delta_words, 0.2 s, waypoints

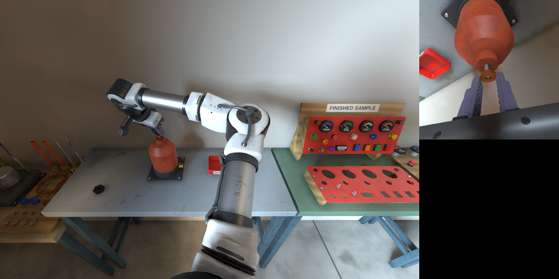R -208 395 543, 18 90 40, -92 1 40, 22. Base. Camera 1473, 0 63 78, 100 0 0

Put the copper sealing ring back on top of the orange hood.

R down 2 close 10 B500500500
